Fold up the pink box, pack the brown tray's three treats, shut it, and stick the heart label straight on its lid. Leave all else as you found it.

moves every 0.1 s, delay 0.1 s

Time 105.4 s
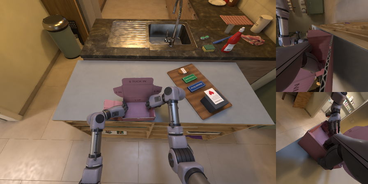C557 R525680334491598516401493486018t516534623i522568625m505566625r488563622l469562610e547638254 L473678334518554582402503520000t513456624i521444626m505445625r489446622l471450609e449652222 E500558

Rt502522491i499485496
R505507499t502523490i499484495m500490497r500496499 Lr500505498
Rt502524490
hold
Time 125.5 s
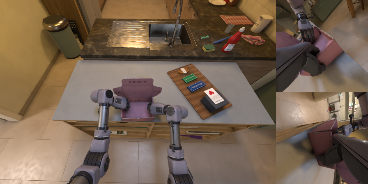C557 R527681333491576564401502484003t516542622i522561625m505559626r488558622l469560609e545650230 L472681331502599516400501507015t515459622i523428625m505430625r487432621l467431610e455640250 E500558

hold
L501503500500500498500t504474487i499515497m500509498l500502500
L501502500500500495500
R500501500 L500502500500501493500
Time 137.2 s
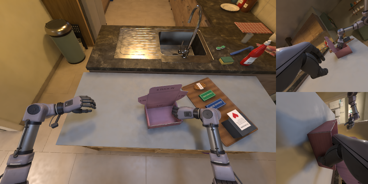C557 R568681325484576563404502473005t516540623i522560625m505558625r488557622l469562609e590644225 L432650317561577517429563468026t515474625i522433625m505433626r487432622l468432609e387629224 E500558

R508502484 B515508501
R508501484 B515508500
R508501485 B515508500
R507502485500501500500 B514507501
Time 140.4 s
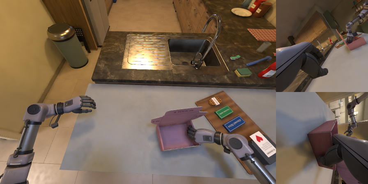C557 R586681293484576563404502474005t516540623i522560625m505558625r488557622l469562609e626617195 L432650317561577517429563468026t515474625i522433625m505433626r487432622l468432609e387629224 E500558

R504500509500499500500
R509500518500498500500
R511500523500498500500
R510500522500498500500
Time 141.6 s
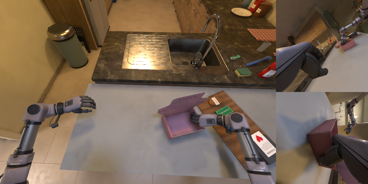C557 R597681316479576561406502466005t516539623i522560625m505559626r488557622l469563609e614630218 L432650317561577517429563468026t515474625i522433625m505433626r487432622l468432609e387629224 E500558

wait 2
Rt500506498i500497499m500498499
Rt500502500i500499500m500499500r500499500
Rt500499500i500501500m500501500r500501500
Rl500501500
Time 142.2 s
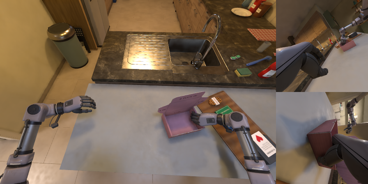C557 R597681316479576561406502466008t516538624i522561625m505560626r488558622l469563609e614630219 L432650317561577517429563468026t515474625i522433625m505433626r487432622l468432609e387629224 E500558

Rt500499500i500501500m500501500r500501500l500502500
Rt500499500i500501500m500501500r500502500
Rt500497500i500503500m500503500r500503500l499503500
Rt500492500i501506500m500507500r499508500l499506500
Rt500488500i501509500m500509499r499509499l498509500
Rt500487500i501511500m500510499r499511499l498511500
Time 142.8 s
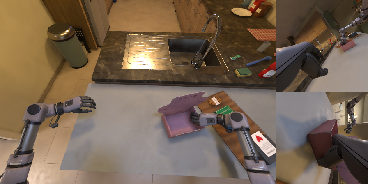C557 R597681316479576561406502466019t516532624i522566625m505565626r488565622l467569609e614630219 L432650317561577517429563468026t515474625i522433625m505433626r487432622l468432609e387629224 E500558

Rt500487501i501511500m500510500r499510500l498509500
Rt500488500i501511500m500511500r499511500l498511500
Rt500488500i501510500m500511500r499511500l498511500
Rt500488500i501510500m500511500r499511500
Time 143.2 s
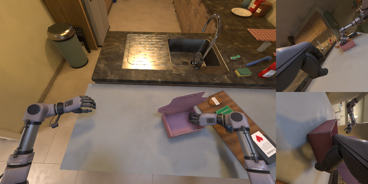C557 R597681316479576561406502466049t515516624i524581625m505579625r486578622l464583609e614630219 L432650317561577517429563468026t515474625i522433625m505433626r487432622l468432609e387629224 E500558

Rt500490500i501509500m500509500r499509500l499504500
Ri500504500
Rm500502500l500502499
Rr500501500l500501500
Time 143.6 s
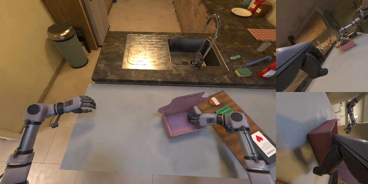C557 R597681316479576561406502466070t515505624i524590626m505589625r485589622l463589609e614630219 L432650317561577517429563468026t515474625i522433625m505433626r487432622l468432609e387629224 E500558

Rl500500501
hold
R500498500499500501500
R501489499495501505500
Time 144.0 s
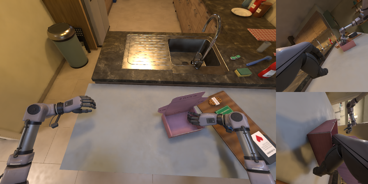C557 R597681316479576561406502466070t515504624i524590626m505589625r485589622l463588609e614630219 L432650317561577517429563468026t515474625i522433625m505433626r487432622l468432609e387629224 E500558

R502478499490501509500
R505471498488500511500
R507468496487498511500
R510466494486496510500
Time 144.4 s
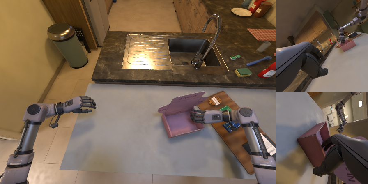C557 R598671314469581550407484468070t515504624i524590626m505589625r485589622l463588609e617626223 L432650317561577517429563468026t515474625i522433625m505433626r487432622l468432609e387629224 E500558

R513466494486496509500
R517479495489503505500
R521494496492511501500
R522501496493515500500
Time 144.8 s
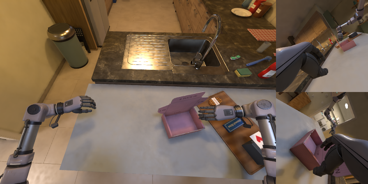C557 R604660311461585535409469473070t515504624i524590626m505589625r485589622l463588609e621619229 L432649317561577517429563468026t515474625i522433625m505433626r487432622l468432609e387630224 E500558

R523501496493517499500
R523500497493517499500
R523501497493516499500
R523501497493516499500
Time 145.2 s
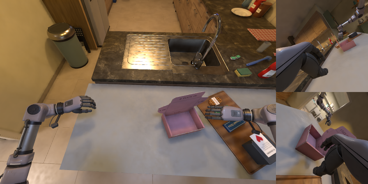C557 R615661310471589534405469500070t515504624i524590626m505589625r485589622l463588609e627614222 L432650317561577517429563468026t515474625i522433625m505433626r487432622l468432609e387629224 E500558

R523500497493516499500
R523500497493516499500
R523501498493516499500
R523501498493516499500
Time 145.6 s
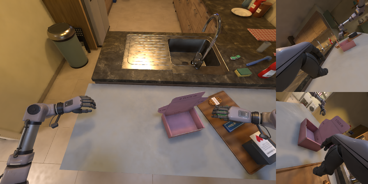C557 R625661309480593530408472526070t515504624i524590626m505589625r485589622l463588609e632608217 L432650317561577517429563468026t515474625i522433625m505433626r487432622l468432609e387629224 E500558

R523500497493516499500
R523500497494516499500
R523500498494516499500
R523501498493516498500
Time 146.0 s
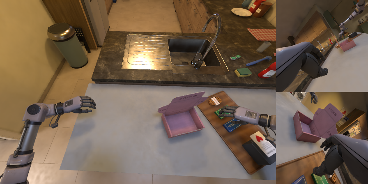C557 R634661307487596525416476548070t515504624i524590626m505589625r485589622l463588609e635601213 L432650317561577517429563468026t515474625i522433625m505433626r487432622l468432609e387629224 E500558

R523501498493516498500
R523501498493516499500
R524500497493516499500
R524500498493516499500
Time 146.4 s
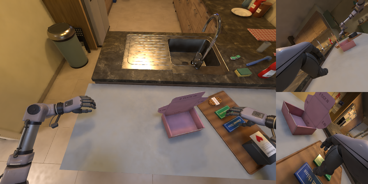C557 R646662306494599516432485572070t515504624i524590626m505589625r485589622l463588609e637597212 L432650317561577517429563468026t515474625i522433625m505433626r487432622l468432609e387629224 E500558

R524501498493516499500
R523501498493516499500
R522501498493515499500
R514500499496510499500
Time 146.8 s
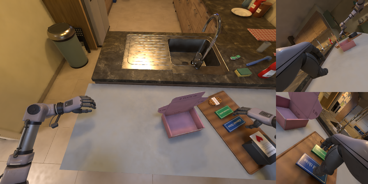C557 R657662305498600505451494587070t515504624i524590626m505589625r485589622l463588609e637595211 L432650317561577517429563468026t515474625i522433625m505433626r487432622l468432609e387629224 E500558

hold
hold
R500500500
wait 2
R501513501
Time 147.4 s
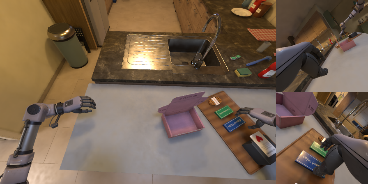C557 R659662304499600503457496590070t515504624i524590626m505589625r485589622l463588609e637595212 L432650317561577517429563468026t515474625i522433625m505433626r487432622l468432609e387629224 E500558

R503526501500501500500
R501531501
R501528501
R501524501
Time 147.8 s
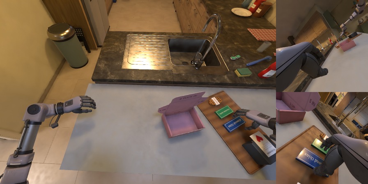C557 R660669305498600503457496590070t515504624i524590626m505589625r485589622l463588609e634604214 L432650317561577517429563468026t515474625i522433625m505433626r487432622l468432609e387629224 E500558

R501519501
R500516500
R500514500
R500509500
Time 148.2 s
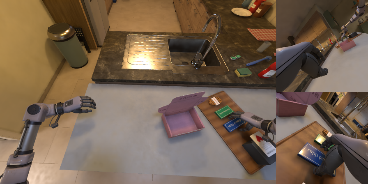C557 R660679305498600503457496590070t515504624i524590626m505589625r485589622l463588609e629611218 L432650317561577517429563468026t515474625i522433625m505433626r487432622l468432609e387629224 E500558

hold
hold
hold
hold
hold
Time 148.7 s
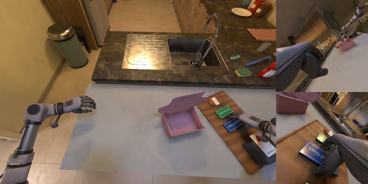C557 R660682305499600503457496590070t515504624i524590626m505589625r485589622l463588609e628613219 L432650317561577517429563468026t515474625i522433625m505433626r487432622l468432609e387629224 E500558

R501499500
hold
R500499501500501500500
hold
hold
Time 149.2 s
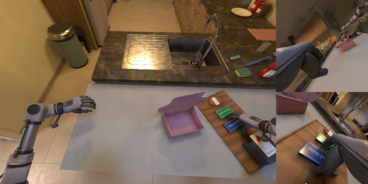C557 R660682305499600503458496591070t515504624i524590626m505589625r485589622l463588609e628613219 L432650317561577517429563468026t515474625i522433625m505433626r487432622l468432609e387629224 E500558

Rt500503500i500499500m500498500r500498500l500499500
Rt500506500i500495500m500495500r500495500l501496500
Rt500509500i499492500m500492500r501492500l501493500
Rt500511500i499490500m500490500r501490500l501493499
Rt500511500i499490500m500489500r501490500
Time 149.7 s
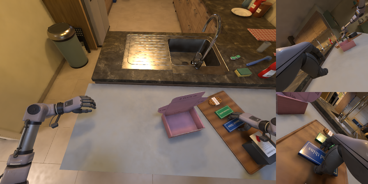C557 R660682305499600503458496591060t515510624i524585626m505584625r486584622l465581611e628613219 L432650317561577517429563468026t515474625i522433625m505433626r487432622l468432609e387629224 E500558

Rt500499500i499490500m500497500r500497500l501495499
Rt500503500i500500499m500501500l500499500
Rt500509499i500500499m500501499r500499500
Ri500501499m500500499l500501500
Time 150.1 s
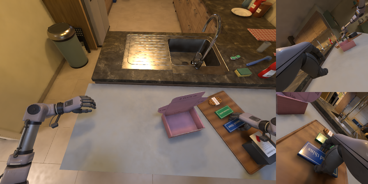C557 R660682305499600503458496591053t515511624i523578626m505579626r486578622l466575610e628613219 L432650317561577517429563468026t515474625i522433625m505433626r487432622l468432609e387629224 E500558

Rt500509499i500498500m500497499l500499500
Ri500496500
Rt500507500
Rm500497500
R500498499
R500488499i500497500
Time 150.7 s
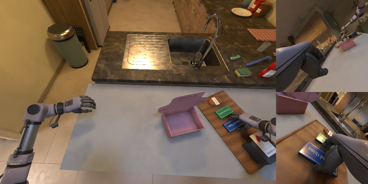C557 R660682305499600503458496591051t515513624i523579625m505580625r486579622l466575610e628613219 L432650317561577517429563468026t515474625i522433625m505433626r487432622l468432609e387629224 E500558

R500475500
R501464501
R498458501
R486462503500501500500
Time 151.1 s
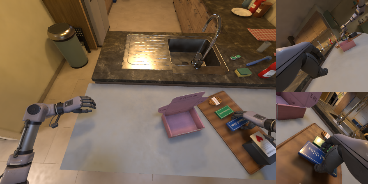C557 R660672305499600503458496591051t515513625i523579625m505580625r486579622l466575610e633606215 L432650317561577517429563468026t515474625i522433625m505433626r487432622l468432609e387629224 E500558

R471470507500502500500
R457483510500503501500
R449494511500504501500
R446499512500504500500
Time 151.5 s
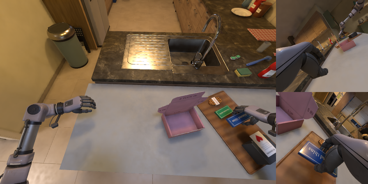C557 R649659308499600503461497592051t515513625i523579625m505580625r486579622l466575610e639592209 L432650317561577517429563468026t515474625i522433625m505433626r487432622l468432609e387629224 E500558

R446500511500504500500
R446499510500504501500
R447499507500504501500
R448499503500503500500
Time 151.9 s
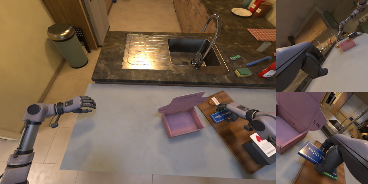C557 R625659312499600503466497594051t515513625i523579625m505580625r486579622l466575610e635603207 L432650317561577517429563468026t515474625i522433625m505433626r487432622l468432609e387629224 E500558

R448499498500503500500
R447499494500503500500
R447498492501503500500
R448498491500503500500
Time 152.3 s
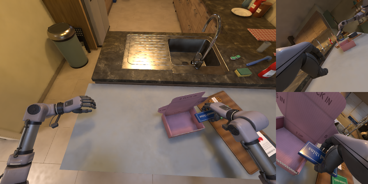C557 R602658312500600503471497596051t515513625i523579625m505580625r486579622l466575610e621624208 L432650317561577517429563468026t515474625i522433625m505433626r487432622l468432609e387629224 E500558

R448499490500503500500
R449500491500502500500
R452504492499502500500
R464515494
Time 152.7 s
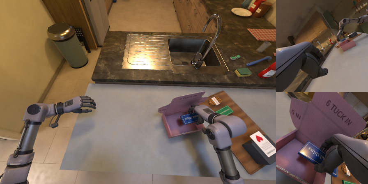C557 R580658307500600504476496597051t515513625i523579625m505580625r486579622l466575610e592646210 L432650317561578517429563468026t515474625i522433625m505433626r487432622l468432609e387629224 E500558

R480528497
R493535498500500500500
R499536499
R500532500
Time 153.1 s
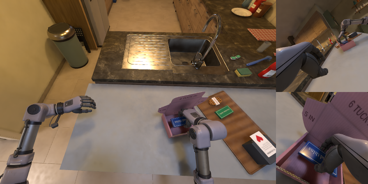C557 R569668306500600503477497597051t515513625i523579625m505580625r486579622l466575610e569653208 L432650317561577517429563468026t515474625i522433625m505433626r487432622l468432609e387629224 E500558

R500528502
R500522503
R500516502
R499509501
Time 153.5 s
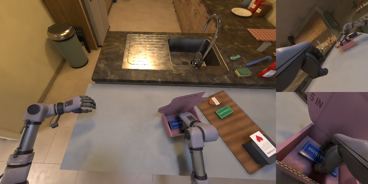C557 R569681306499600503477497597051t515513625i523579625m505580625r486579622l466575610e568653204 L432650317561577517429563468026t515474625i522433625m505433626r487432622l468432609e387629224 E500558

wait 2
Rt499506499i500498500m500499500
Rt500502500i500499500r500499500
Rt500499500i500501500m500501500r500501500
Rl500501500
Ri500501500m500501500r500502500l500502500
Rt500499500i500502500m500502500
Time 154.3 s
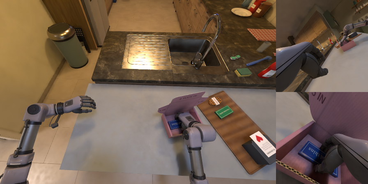C557 R569683306500600503477497597054t515511625i524580625m505580625r486580622l466575610e567653204 L432650317561577517429563468026t515474625i522433625m505433626r487432622l468432609e387629224 E500558

Rt500497500i500503500m500503500r500503500l499503500
Rt500493500i501506500m500507500r499507500l498509500
Rt500495500i501506500l498509500
Rl499506500
Ri500501500l499503500
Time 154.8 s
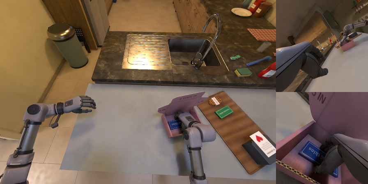C557 R569683306499600503477497597066t515506625i524586625m505587625r486587622l464585610e567653204 L432650317561577517429563468026t515474625i522433625m505433626r487432622l468432609e387629224 E500558

hold
hold
R501477500t500498500i500503500m500503500r500503500l499503499
R501454501l499504499
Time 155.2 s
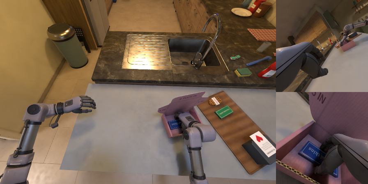C557 R569683306499600503477497597067t515505625i524587625m505588625r486588622l464586610e567653204 L432650317561577517429563468026t515474625i522433625m505433626r487432622l468432609e387629224 E500558

R504445502
R509451502
R526467505499498500500
R543485510499496500500
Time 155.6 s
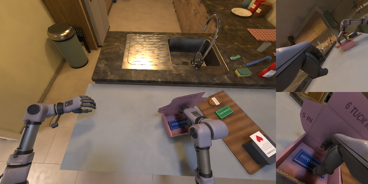C557 R570662307500600504477496597072t515504625i524590625m505591625r485590622l463590609e573652211 L432649317561577517429563468026t515474625i522433625m505433626r487432622l468432609e387629224 E500558

R553496512500496500500
R554501512500496500500
R552504511500496501500
R552504512501496501500
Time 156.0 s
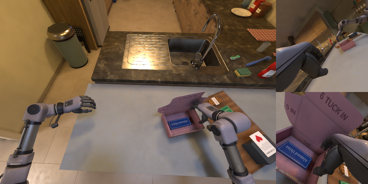C557 R588658311500600503472497596072t515504625i524590625m505591625r485590622l463590609e608636211 L432650317561577517429563468026t515474625i522433625m505433626r487432622l468432609e387629224 E500558

R553503512501496500500
R554502512501497500500
R553503512500497500500
R552503512500496500500
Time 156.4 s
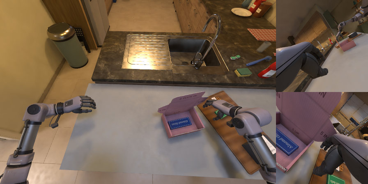C557 R614660317499600503466497594072t515504625i524590625m505591625r485590622l463590609e625619212 L432650317561577517429563468026t515474625i522433625m505433626r487432622l468432609e387629224 E500558

R552503512500496499500
R553503512500496499500
R552503512500496500500
R548502511500497500500
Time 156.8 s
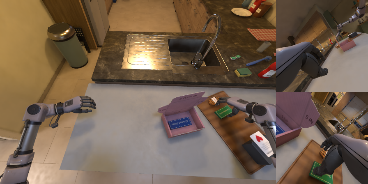C557 R637661322499600503460497592072t515504625i524590625m505591625r485590622l463590609e626615222 L432650317561577517429563468026t515474625i522433625m505433626r487432622l468432609e387629224 E500558

R529502507500498499500
hold
hold
hold
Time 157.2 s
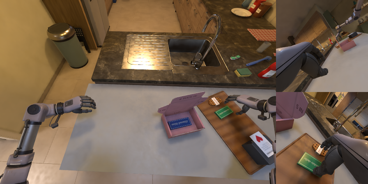C557 R651662326498600503457496590072t515504625i524590625m505591625r485590622l463590609e623613234 L432650317561577517429563468026t515474625i522433625m505433626r487432622l468432609e387630224 E500558

R502513501
R504526501
R503530501
R503527501
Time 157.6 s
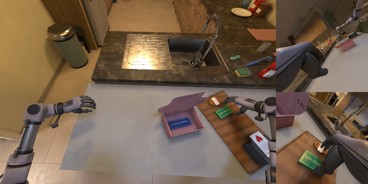C557 R651668326499600503457497590072t515504625i524590625m505591625r485590622l463590609e621615236 L432650317561577517429563468026t515474625i522433625m505433626r487432622l468432609e387629224 E500558

R502524501
R501518501
R500516500
R500515500
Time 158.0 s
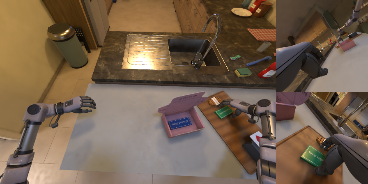C557 R652678326499600503457497590072t515504625i524590625m505591625r485590622l463590609e617617241 L432650317561577517429563468026t515474625i522433625m505433626r487432622l468432609e387629224 E500558

R500509500
hold
R500500500500499500500
hold
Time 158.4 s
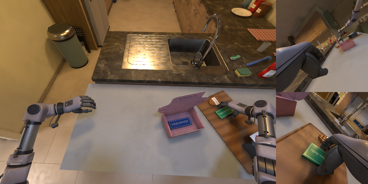C557 R652682326499600503457497590072t515504625i524590625m505591625r485590622l463590609e616617243 L432650317561577517429563468026t515474625i522433625m505433626r487432622l468432609e387629224 E500558

R500500500
Rt500501500i500498500m500498500r500499500l501496501
Rt500504500i500495500m500495500r500496500l502493501
Rt500508500i499492500m500492500r501492500l502491500
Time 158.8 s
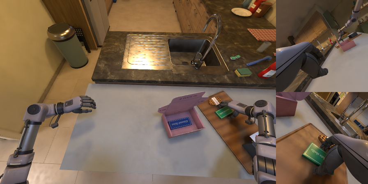C557 R652682326499600503456497590071t515504625i524590625m505590625r485590622l463589609e616617244 L432650317561577517429563468026t515474625i522433625m505433626r487432622l468432609e387629224 E500558

Rt500510500i499490500m500490500r501490500l502491500
Rt500511500i499489500m500489500r501490500l502491500
Rt500501500i500497500m500493500l501498500
Rt500504500i500500499m500501500r500499499
